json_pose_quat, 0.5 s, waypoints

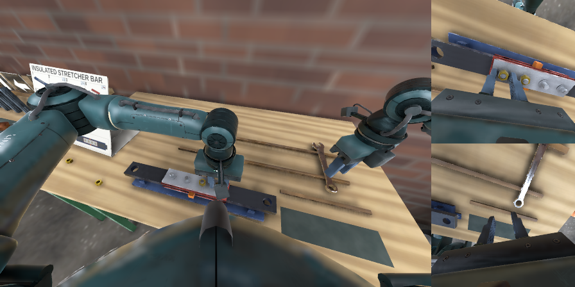R 330 -330 127, 0 0 -100, 26 -97 0, 34. L 313 -8 78, 0 0 -100, 20 98 0, 28. Base. Head 0 46. Camera 110 0 458, 70 0 -72, 0 -100 0
{"right": {"position": [0.330, -0.330, 0.127], "rotation": [0.000, -0.992, -0.130, -0.001], "gripper": 0.034}, "left": {"position": [0.313, -0.008, 0.078], "rotation": [0.000, -0.099, -0.995, 0.000], "gripper": 0.028}, "base": [0.000, 0.000, 0.000], "head": [0.002, 0.801]}

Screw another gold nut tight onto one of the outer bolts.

{"right": {"position": [0.331, -0.329, 0.127], "rotation": [0.002, -0.992, -0.130, -0.001]}, "left": {"position": [0.313, -0.008, 0.079], "rotation": [-0.005, 0.418, -0.908, -0.001]}, "base": [0.001, 0.000, 0.000]}
